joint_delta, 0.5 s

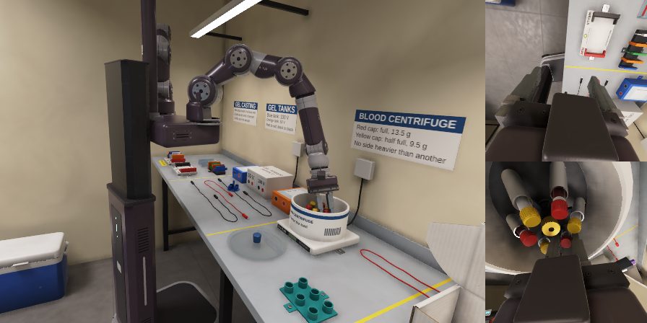R joints 49 48 39 73 -71 16 -26, 311 -565 104, -5 -34 -94, 72 -67 20, 24. L joints 62 3 34 118 0 26 8, 192 432 296, 0 0 -100, 94 -34 0, 94. Torso joints 861. Base. Camera -461 -993 464, 65 73 -23, 76 -65 5

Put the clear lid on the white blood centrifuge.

R509415448624581501445525 L500499500501500499500500 B500500500
